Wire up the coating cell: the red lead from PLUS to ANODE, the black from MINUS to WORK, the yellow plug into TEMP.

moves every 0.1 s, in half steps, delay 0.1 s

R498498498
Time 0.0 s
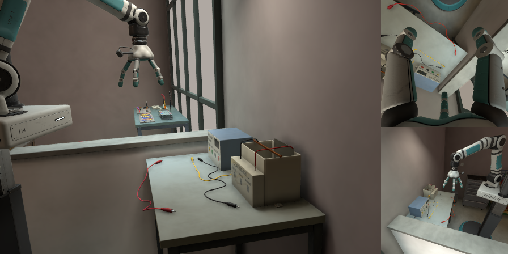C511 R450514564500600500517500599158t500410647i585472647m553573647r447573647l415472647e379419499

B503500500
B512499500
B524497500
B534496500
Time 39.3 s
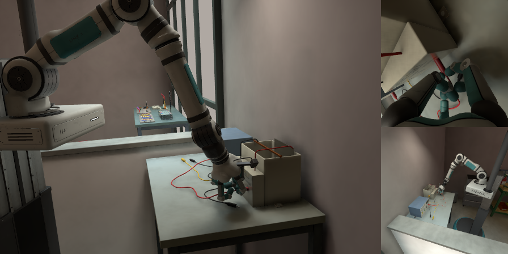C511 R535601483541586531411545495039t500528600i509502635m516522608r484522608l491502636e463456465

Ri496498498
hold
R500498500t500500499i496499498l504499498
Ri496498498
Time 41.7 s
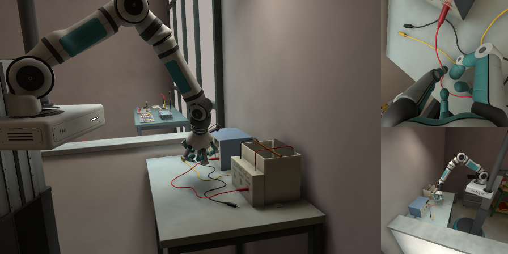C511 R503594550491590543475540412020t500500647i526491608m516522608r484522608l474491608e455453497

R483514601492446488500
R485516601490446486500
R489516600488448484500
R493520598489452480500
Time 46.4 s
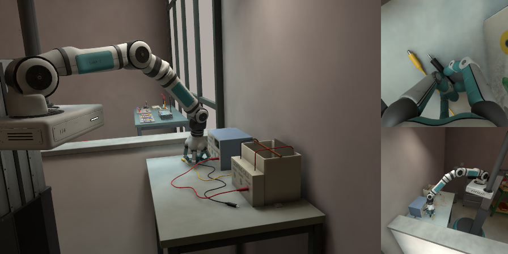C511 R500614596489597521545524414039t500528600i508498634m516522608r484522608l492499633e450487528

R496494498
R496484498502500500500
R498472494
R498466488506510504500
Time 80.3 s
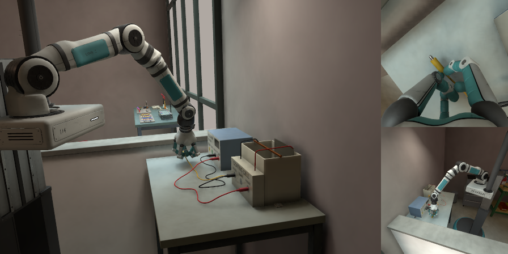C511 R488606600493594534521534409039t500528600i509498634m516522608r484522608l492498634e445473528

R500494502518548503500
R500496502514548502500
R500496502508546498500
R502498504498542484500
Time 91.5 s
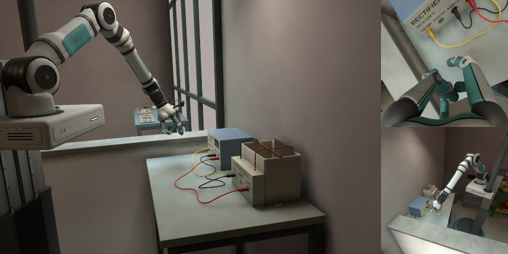C511 R482577602546589501413545479039t500528600i521493647m516522608r484522608l479493647e420453533

hold
hold
hold
hold
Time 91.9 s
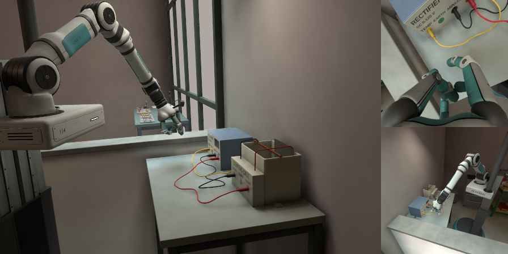C511 R482577602546589501413545479039t500528600i521493647m516522608r484522608l479493647e420453533

done
